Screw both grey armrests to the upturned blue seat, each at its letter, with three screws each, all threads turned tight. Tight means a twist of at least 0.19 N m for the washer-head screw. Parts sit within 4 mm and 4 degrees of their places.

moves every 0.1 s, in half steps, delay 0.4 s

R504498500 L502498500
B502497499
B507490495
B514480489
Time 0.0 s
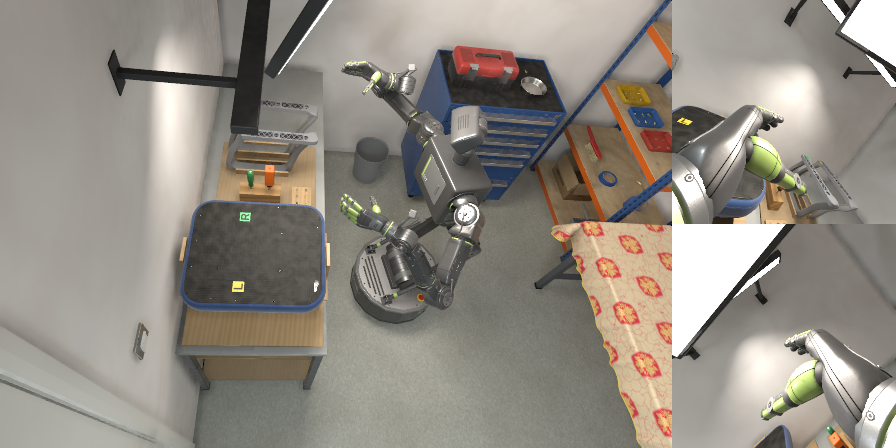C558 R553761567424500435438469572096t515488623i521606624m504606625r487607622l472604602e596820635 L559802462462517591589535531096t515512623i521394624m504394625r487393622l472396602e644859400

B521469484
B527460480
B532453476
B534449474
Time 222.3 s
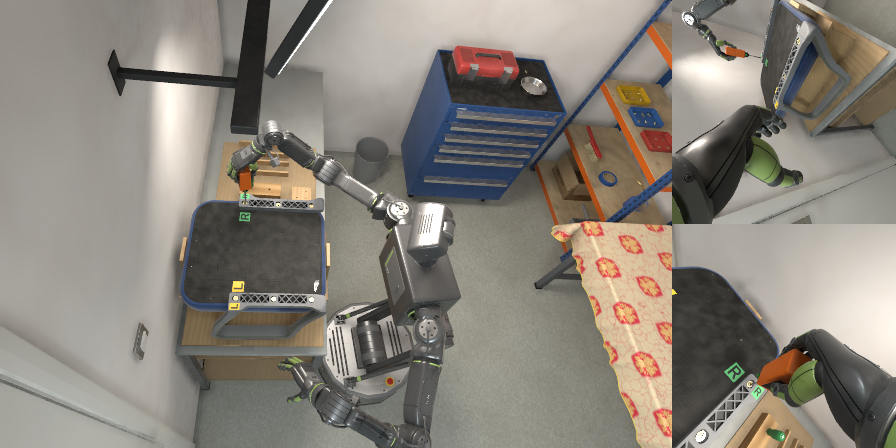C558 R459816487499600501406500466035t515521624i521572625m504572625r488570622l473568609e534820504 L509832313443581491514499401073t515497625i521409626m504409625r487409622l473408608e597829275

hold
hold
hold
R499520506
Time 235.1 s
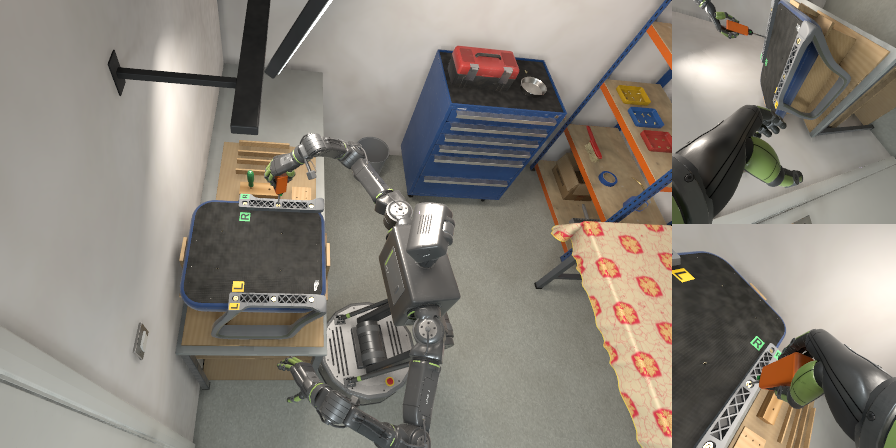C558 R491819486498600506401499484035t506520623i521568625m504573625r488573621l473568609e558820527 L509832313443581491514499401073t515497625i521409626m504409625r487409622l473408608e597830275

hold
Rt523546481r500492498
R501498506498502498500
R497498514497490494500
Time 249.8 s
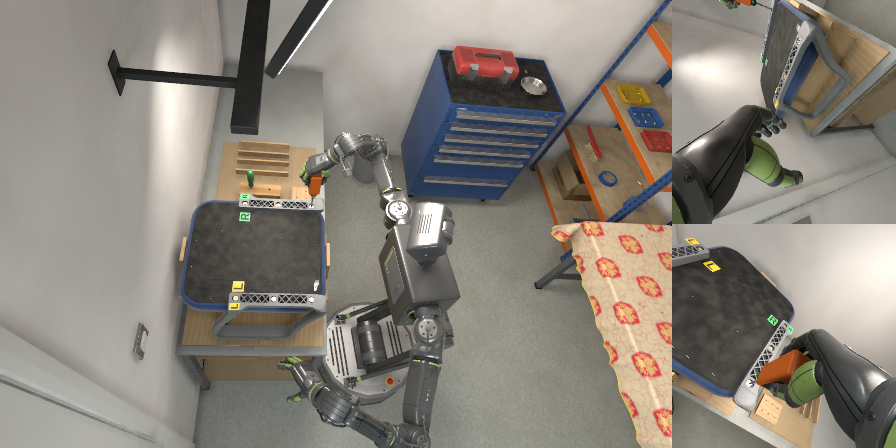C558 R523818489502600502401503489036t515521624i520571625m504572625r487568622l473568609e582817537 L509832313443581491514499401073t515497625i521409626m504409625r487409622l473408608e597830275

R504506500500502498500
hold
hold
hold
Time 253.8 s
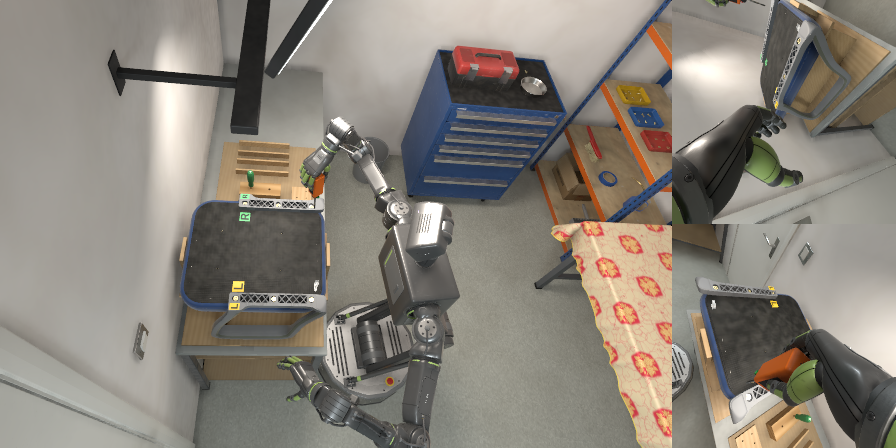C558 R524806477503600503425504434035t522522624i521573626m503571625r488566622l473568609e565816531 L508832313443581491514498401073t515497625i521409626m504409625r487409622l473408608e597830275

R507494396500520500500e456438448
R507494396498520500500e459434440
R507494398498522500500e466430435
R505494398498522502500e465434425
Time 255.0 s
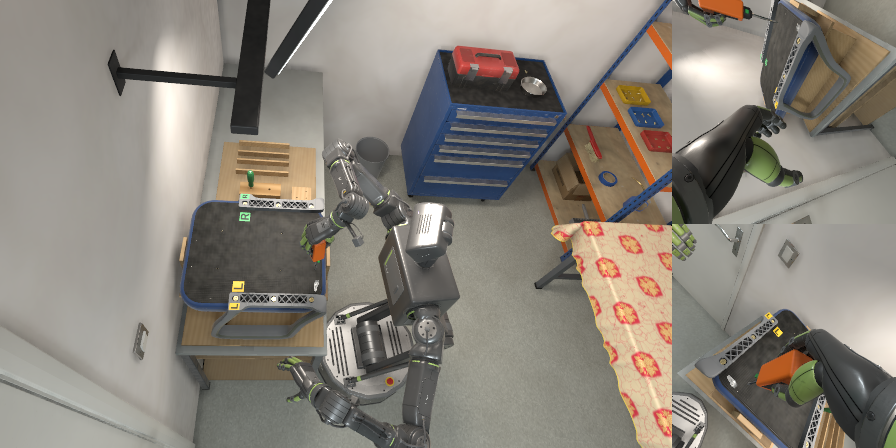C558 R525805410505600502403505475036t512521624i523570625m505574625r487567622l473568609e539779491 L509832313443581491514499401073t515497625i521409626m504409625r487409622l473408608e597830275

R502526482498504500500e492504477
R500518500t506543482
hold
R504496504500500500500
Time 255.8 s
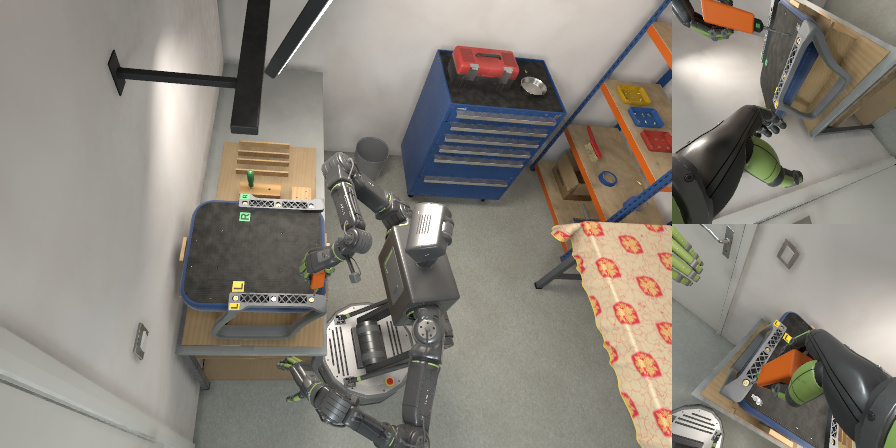C558 R526810391505600501401505488036t513521624i522571625m505573625r487566621l473568609e539770468 L508832313443581491514499401073t515497625i521409626m504409625r487409622l473408608e597829275

hold
R501496506
R501496508
hold
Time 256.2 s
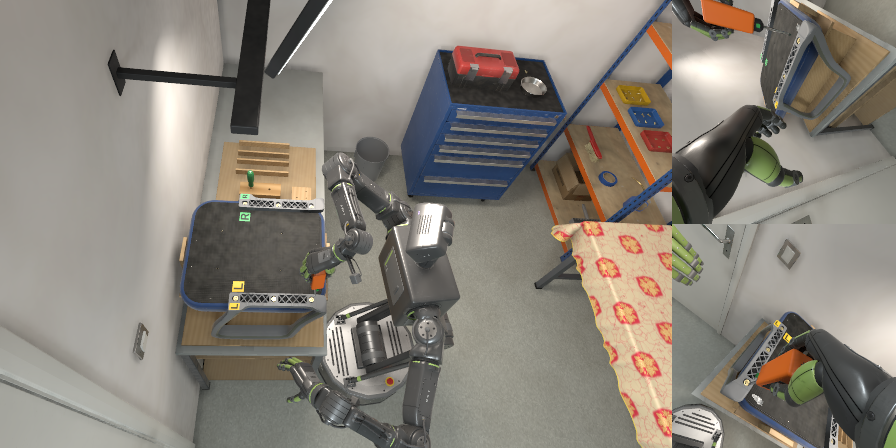C558 R526810390505600501401505488036t515521624i523571626m505573625r487565621l473568609e539770468 L509832313443581491514499401073t515497625i521409626m504409625r487409622l473408608e597829275

hold
hold
hold
hold
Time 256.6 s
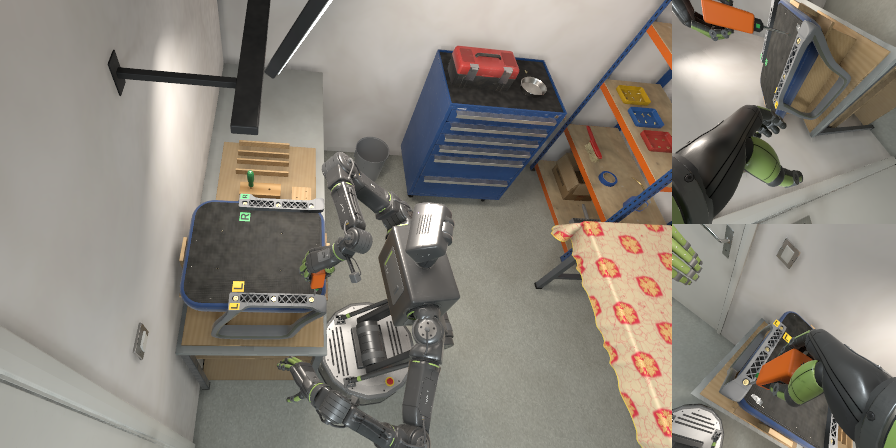C558 R526810391505600501401505488036t515521624i523571626m505573625r487565621l473568609e539770469 L509832313443581491514499401073t515497625i521409626m504409625r487409622l473408608e597829275

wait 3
R504496502
hold
hold
Rt506543482i497474491m500485495r501495499
hold
R502498502
R498508500r501501500
R494520497t502544481r501503501
R494522497
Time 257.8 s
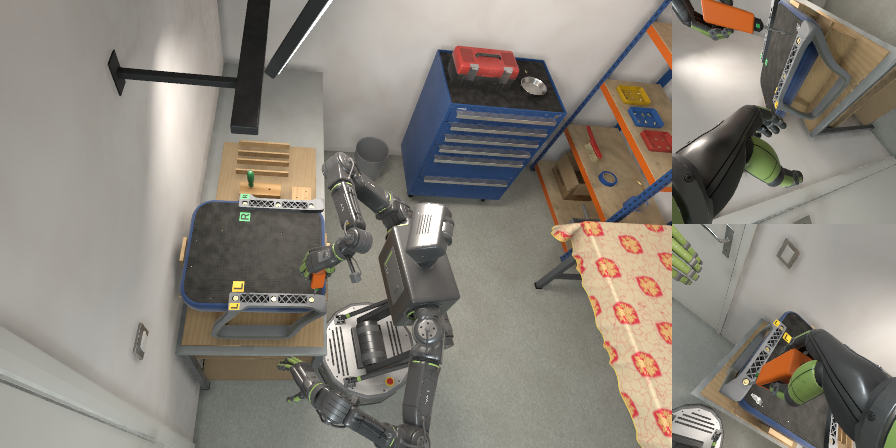C558 R526810391505600501401505488036t517521624i521571626m504573625r487564621l473568609e539770469 L509832313443581491514499401073t515497625i521409626m504409625r487409622l473408608e597829275

R498516500t501543482r501500500
R502508502
hold
hold
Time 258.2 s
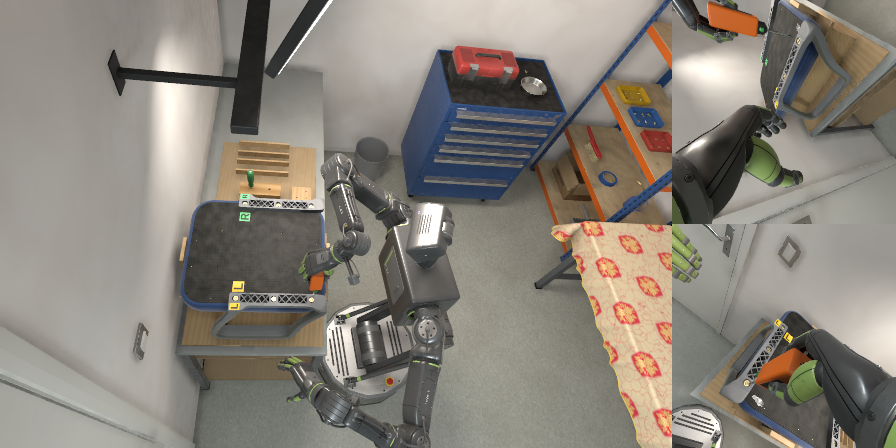C558 R525813390505600501401505488036t518521624i520572626m504572625r487564621l473568609e538772468 L509832313443581491514499401073t515497625i521409626m504409625r487409622l473408608e597829275

hold
hold
hold
hold
R502498502
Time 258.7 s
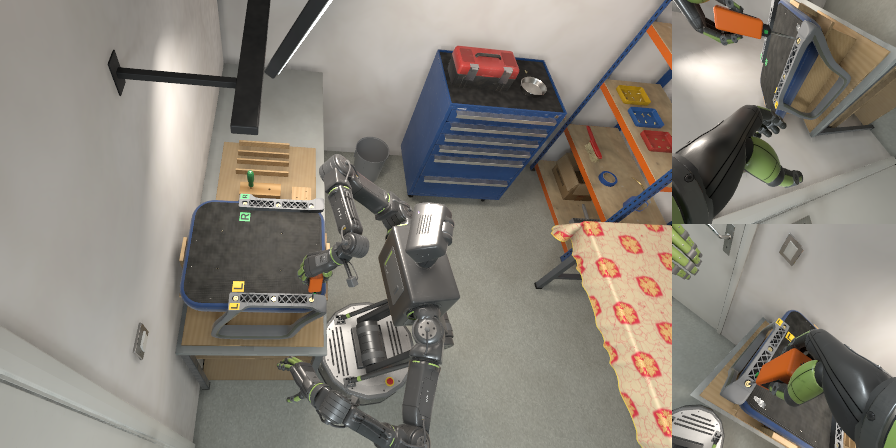C558 R525815390505600501401505488036t517521624i520572626m504572625r487564621l473568609e537773468 L509832313443581491514499401073t515497625i521409626m504409625r487409622l473408608e597829275

R502502502
R502504502t501543482
R502504502
R504502504
R504502504
R502504502r502498499
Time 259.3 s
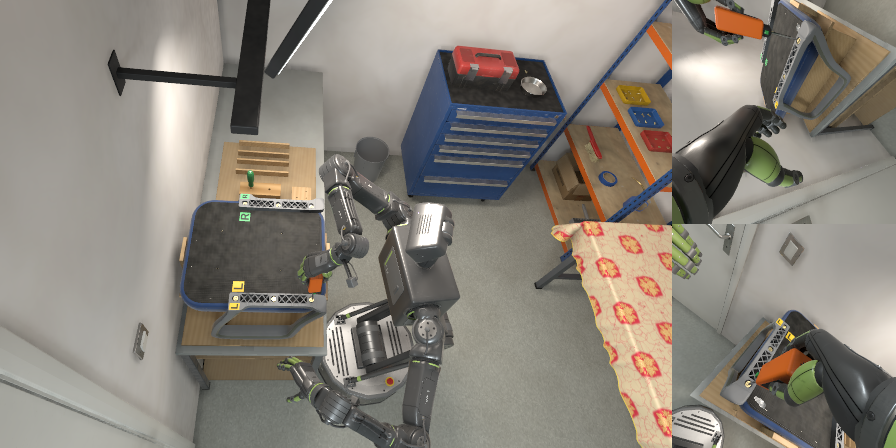C558 R525816390505600501401505488036t517521624i520572626m504572625r487564621l473568609e537773468 L509832313443581491514499401073t515497625i521409626m504409625r487409622l473408608e597829275

R502508502
R504510502
R504514504500502500500t501543482r502496499
R502516504
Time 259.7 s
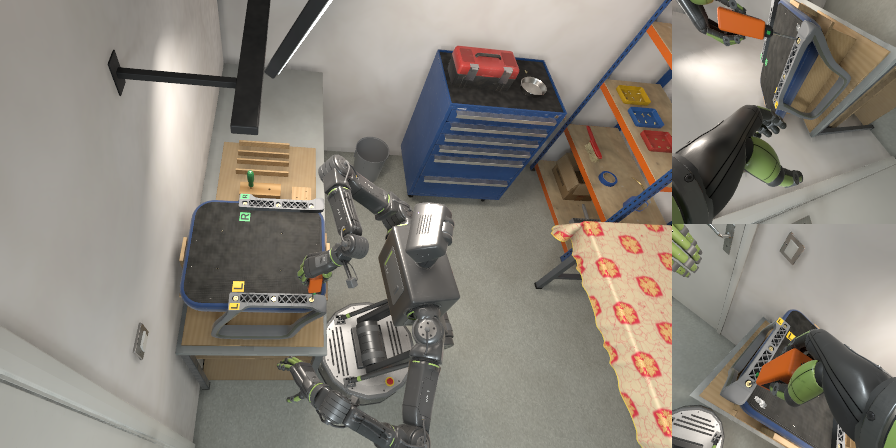C558 R525817390504600501401505488036t516521624i520572626m504573625r487565621l473568609e536773468 L509832313443581491514499401073t515497625i521409626m504409625r487409622l473408608e597829275

hold
hold
hold
R504516502t505543481m500487496r501495499
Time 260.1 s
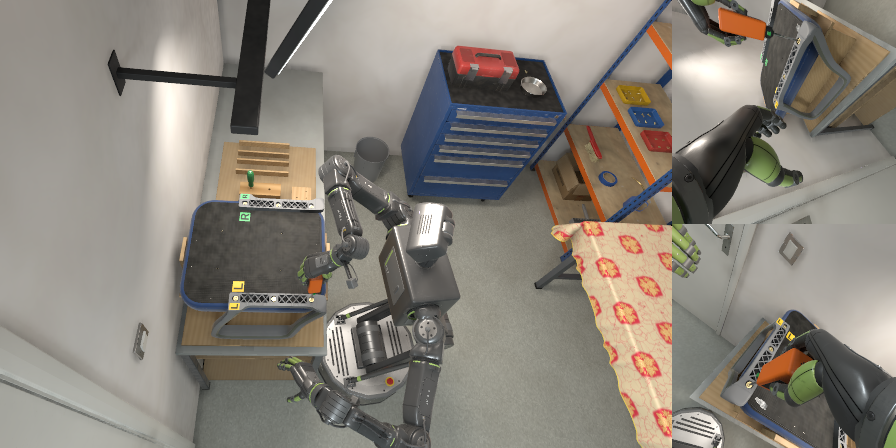C558 R525817390503600500401503489036t515521624i520571625m504573625r487565621l473568609e536774468 L509832313443581491514499401073t515497625i521409626m504409625r487409622l473408608e597829275

hold
R504516504
Rr501498499
R504516504500502498500
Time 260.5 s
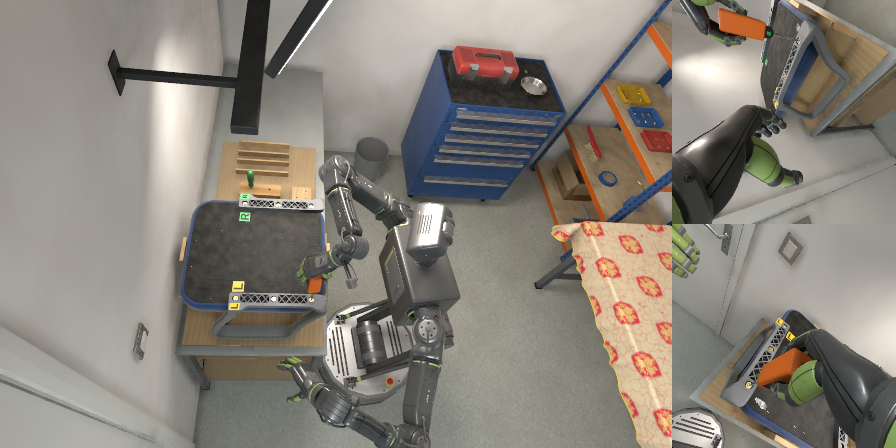C558 R524817390503600500401503489036t515521624i520571625m504573625r487565621l473568609e536774468 L509832313443581491514499401073t515497625i521409626m504409625r487409622l473408608e597829275

hold
Rm501486496r501496499
R502516504502500498500
hold
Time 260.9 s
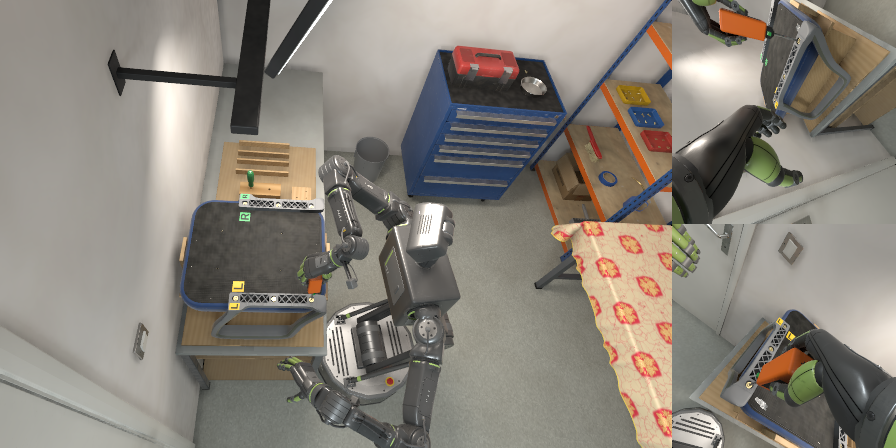C558 R524818390503600500401503489036t516522624i520572625m503573625r487565621l473568609e536774468 L509832313443581491514499401073t515497625i521409626m504409625r487409622l473408608e597829275

hold
R504516504
R504516504500502498500
hold
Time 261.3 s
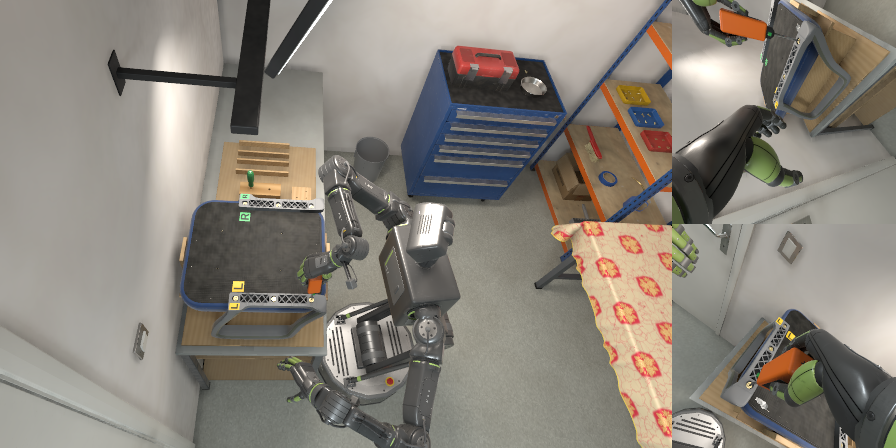C558 R524818390503600500401503490036t516522624i520572625m504573625r487564621l473568609e536774468 L509832313443581491514499401073t515497625i521409626m504409625r487409622l473408608e597829275

Rt502543482i500473491
R504516504502500498500
hold
R504516502
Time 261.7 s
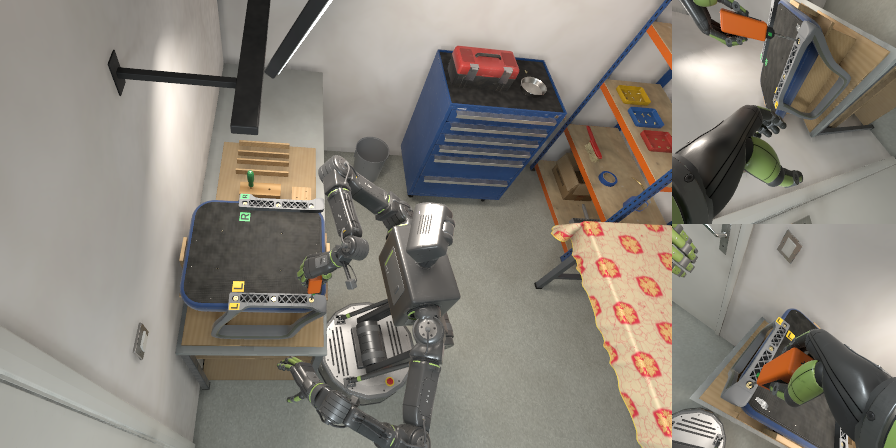C558 R524818390503600500400503491036t516522624i520572625m504573625r487564621l473568609e536774468 L509832313443581491514499401073t515497625i521409626m504409625r487409622l473408608e597829275

hold
R504516504502502498500
hold
hold
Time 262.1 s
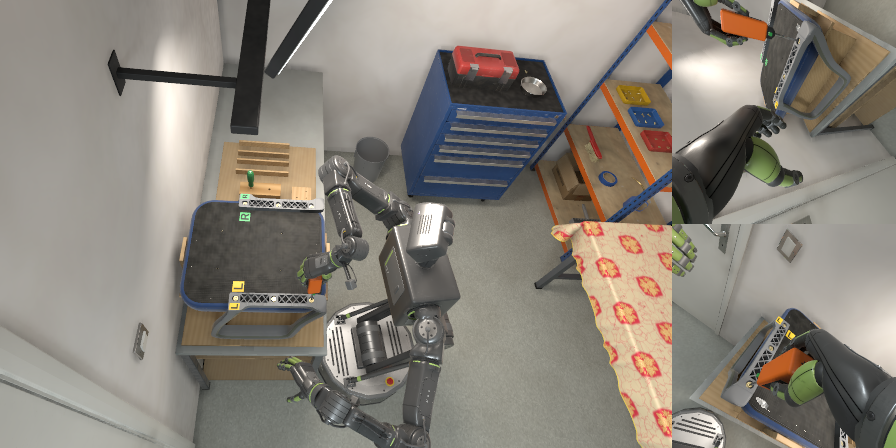C558 R524818390504600500400504491036t515522624i521572626m504573625r487565621l473568609e536774467 L509832313443581491514499401073t515497625i521409626m504409625r487409622l473408608e597829275

hold
hold
R502514504500502498500t511543482i499476492m500483495
Rt523544482i498482494r502492498
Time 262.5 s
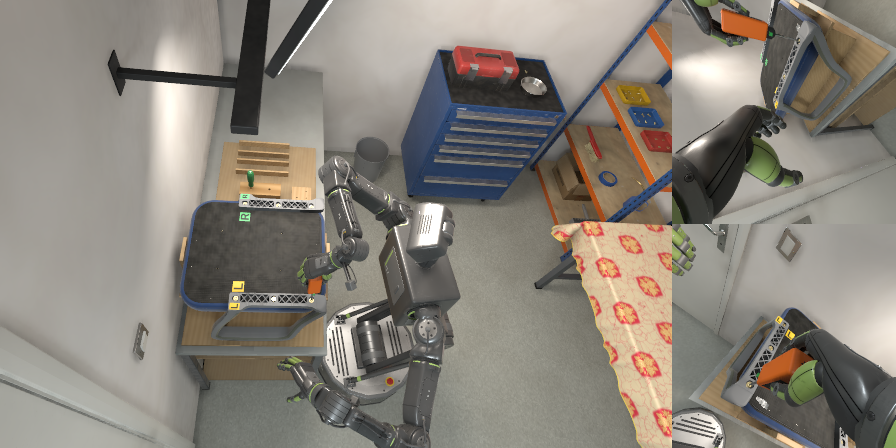C558 R525819390503600501400503492036t515522624i521572626m504573625r487565621l473568609e536774467 L509832313443581491514499401073t515497625i521409626m504409625r487409622l473408608e597829275

Rt525544482
R502496504500500500500t526545482
Rt527545481
R502498502t527546481
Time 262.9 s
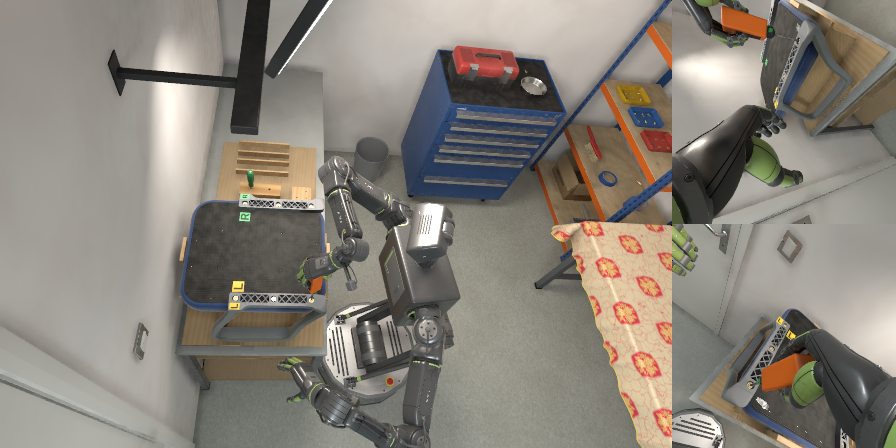C558 R525819389503600500400503491034t499522622i522566624m506575625r486568622l473568609e536774467 L509832313443581491514499401073t515497625i521409626m504409625r487409622l473408608e597829275

Rt528546480
hold
hold
R503498506500496500500
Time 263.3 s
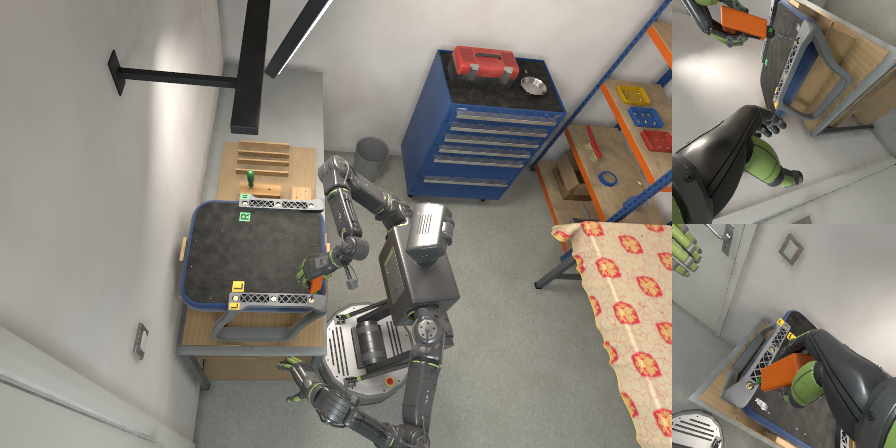C558 R524819390503600500401502489035t501521623i522567625m506575625r487567622l473568609e536774468 L508832313443581491514499401073t515497625i521409626m504409625r487409622l473408608e596829275

R505498510500484498500
R505498512500476498500
R505498508500472500500i498478493m497483495
R505498507500472500500
R504498504502472500500t520545479i498476491r500496499
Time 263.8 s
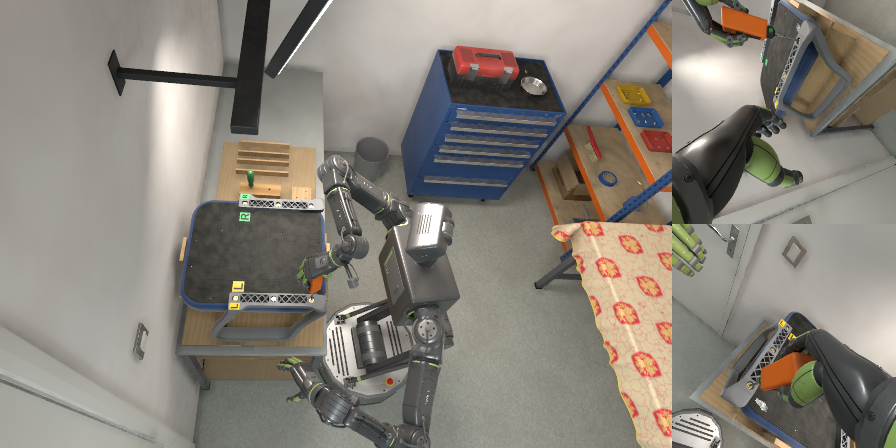C558 R525819390503600500401503483035t504521623i522568625m506575625r487567622l473568609e535775469 L509832313443581491514499401073t515497625i521409626m504409625r487409622l473408608e597829275

R504498502502472500500i498474491r500499499
R504498502500472500500r500502500
R504498502500472500500t514544480m500485496r500504501
R504498502502470498500r500502501
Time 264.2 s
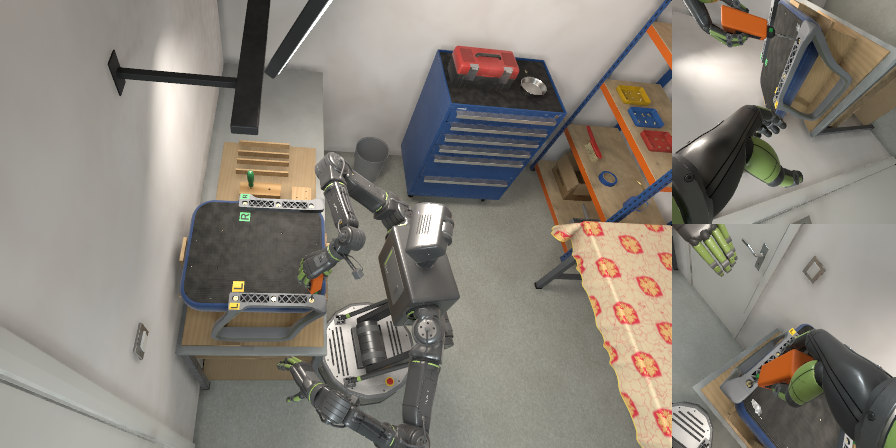C558 R525819391503600500408503461036t513522624i522571626m504575625r487564621l473568609e534779475 L509832313443581491514499401073t515497625i521409626m504409625r487409622l473408608e597829275

R504498502502474498500t509543481
R504498502500478500500t505541481i500471490m501487496
R504496502500484500500t502541482i500470490r500504501
R504494502500488498500e500502504
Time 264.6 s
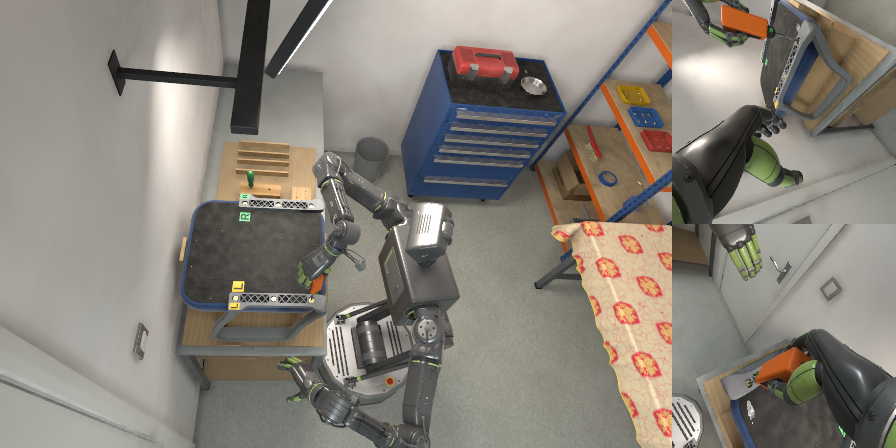C558 R525819391503600501420503440035t522523624i520573626m503573625r487563621l473568609e532784479 L509832313443581491514499401073t515497625i521409626m504409625r487409622l473408608e597829275

R504492502500492498500t498539483
R504488504500494498500
R502474504500500498500t495539482m501489496r501496499
R502458504500506500500t494539483r501494498
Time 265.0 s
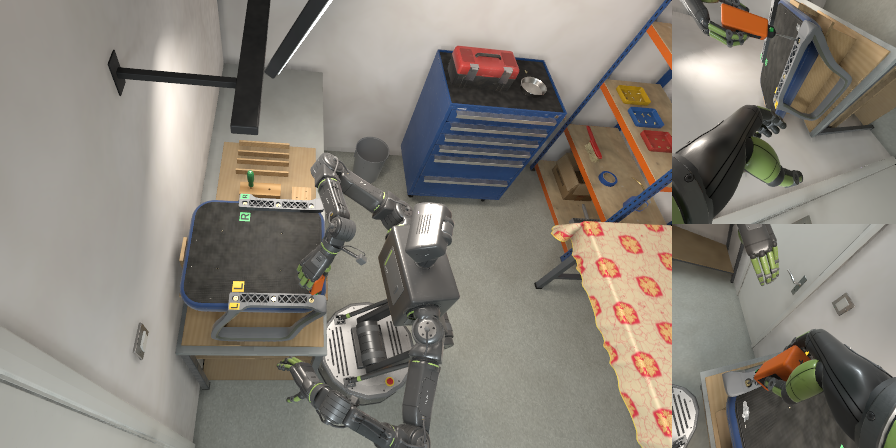C558 R525819391502600502431503428033t527525624i519574626m503572625r487562621l473568609e531787481 L509832313443581491514499401073t515497625i521409626m504409625r487409622l473408608e597829275

R490458501500514500500
R474464500500522500500t493539483m502489496r501498499
R454476500500528500500t492539482r501497499
R442488501500532500500t491540482r501496499
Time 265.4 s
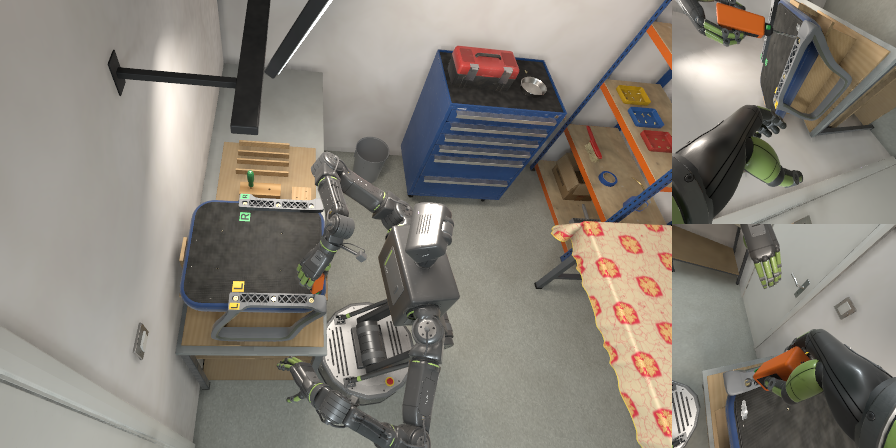C558 R525815391503600502433504426033t527525624i517574626m502571625r487565622l473568609e531787482 L509832313443581491514499401073t515497625i521409626m504409625r487409622l473408608e597829275

R438494502500534500500t491540482r501493498
R438494502500534502500
R438494500500534502500e500490474
R440494501500534502500t495542482i502472491r501491497e500490472
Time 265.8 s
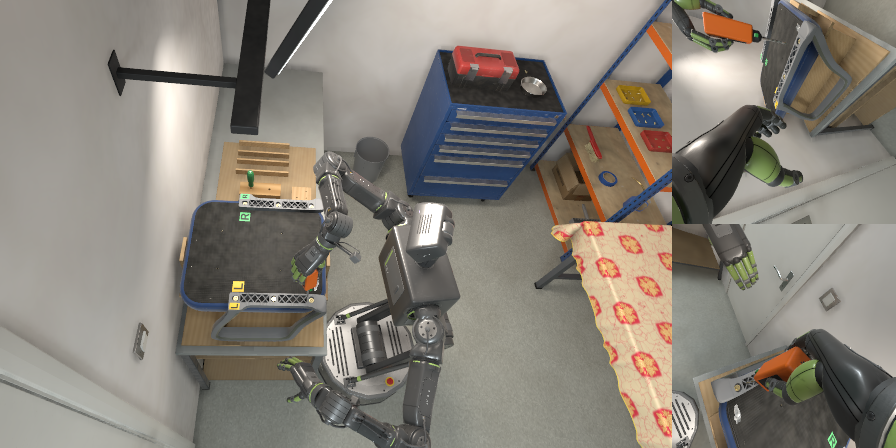C558 R518810390504600502421504439034t524524624i518574626m503572625r487566621l473568609e532782479 L509832313443581491514499401073t515497625i521409626m504409625r487409622l473408608e597829275

R442494501500532502500e501492470
R446496501500530502500
R458500502500524500500t498543482i500474492r501491497
R474508502500516500500
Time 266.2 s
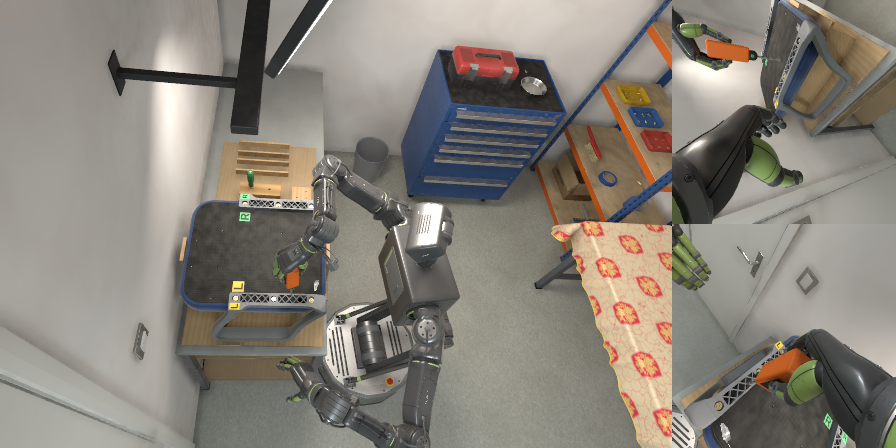C558 R504809390504600501408504460035t518522624i518572625m503572625r487567622l473568609e532781474 L509832313443581491514499401073t515497625i521409626m504409625r487409622l473408608e597829275

R488508503498508502500
hold
hold
hold
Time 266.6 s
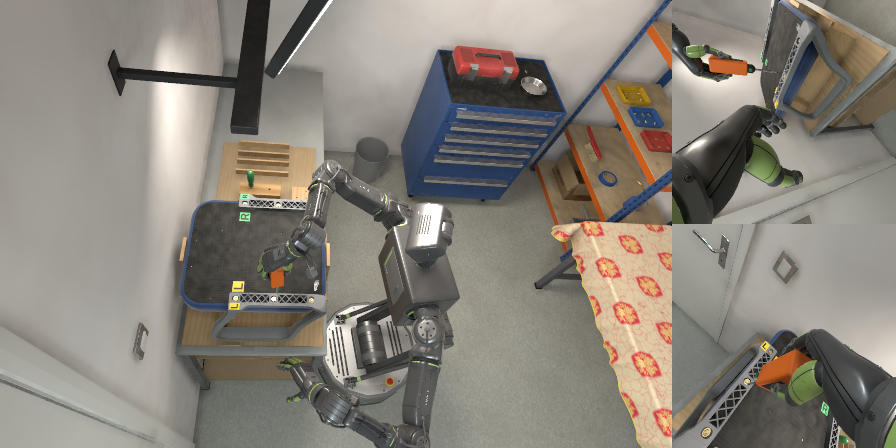C558 R493810390504600500402504479036t514521624i520571626m503572625r487569622l473568609e532780468 L509832313443581491514499401073t515497625i521409626m504409625r487409622l473408608e597829275

R502496502
hold
hold
hold
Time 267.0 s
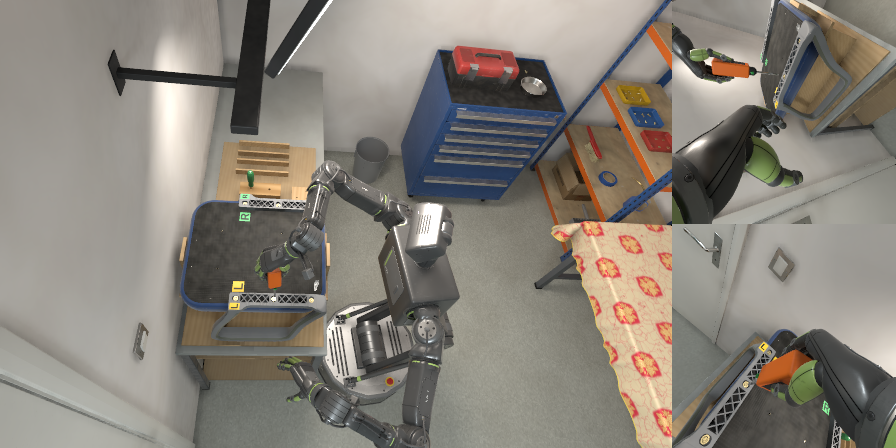C558 R492811390504600499402503481036t513521624i520571626m503572625r487569622l473568609e531781467 L509832313443581491514499401073t515497625i521409626m504409625r487409622l473408608e597829275

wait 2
R502508502
R502520502
R502522502
R502514502
R502510502
R502508502
